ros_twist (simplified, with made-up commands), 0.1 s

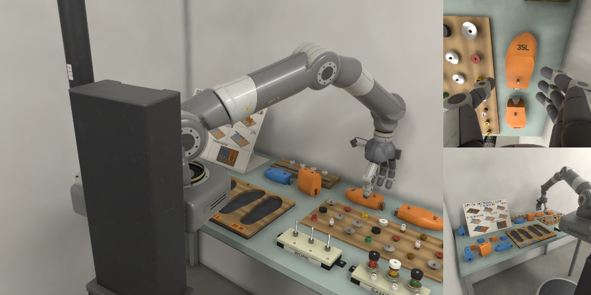R 684 -360 79, 0 0 -100, 98 -19 0, 88, tips 0 -57 176, 30 55 178, 0 55 178, -30 55 178. Base. Camera -604 -518 709, 79 48 -38, 52 -86 1

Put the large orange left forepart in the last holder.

twist: {linear: {x: 0.022, y: 0.012, z: -0.006}, angular: {x: 0.00, y: 0.00, z: 0.00}}
gripper: {position: 0.088}
thumb: {thumb_x: 0.000, thumb_y: 0.015, thumb_z: -0.001}
index: {index_x: 0.000, index_y: -0.011, index_z: 0.000}
middle: {middle_x: 0.000, middle_y: -0.011, middle_z: 0.000}
ring: {ring_x: 0.000, ring_y: -0.011, ring_z: 0.000}
cmd_vel: {linear: {x: 0.000, y: 0.000}, angular: {z: 0.00}}
